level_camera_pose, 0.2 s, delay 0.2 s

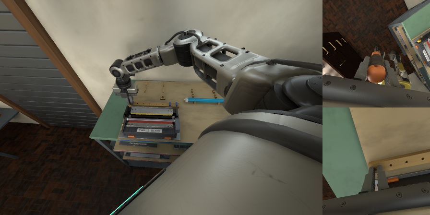R -175 459 409, 0 100 0, 100 0 -4, 8. L -379 129 7, 0 100 0, 79 0 61, 33. Base. Head -38 51. Camera 499, 0 78 63, 100 0 0
R456615352500600500600500496008 L405532252500600500579500561033 B500500500 E500500

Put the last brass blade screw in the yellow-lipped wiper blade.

R458604349500600500600500496000 L405532252500600500579500561000
